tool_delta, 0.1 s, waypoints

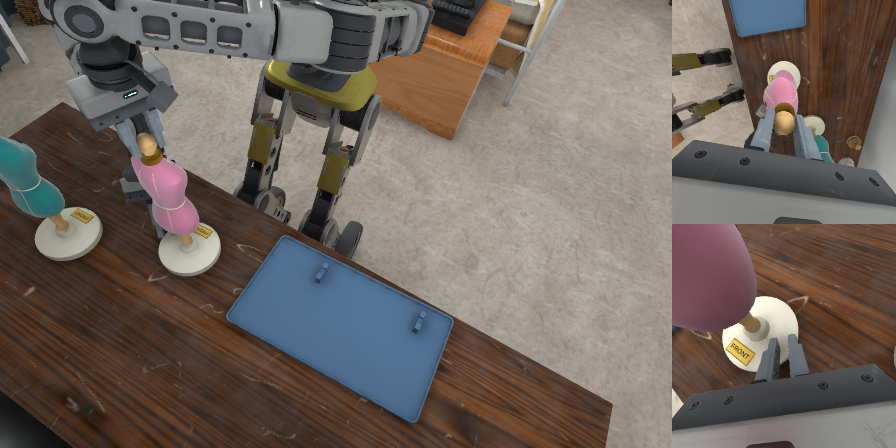R -288 758 459, 20 73 -65, -95 0 -30, 13. L -241 472 434, 0 100 0, -75 0 -66, 27. Base. Camera 794, 7 84 54, 100 -8 0

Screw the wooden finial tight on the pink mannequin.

R495500506500500501501 L500501501500500556473 B499500500
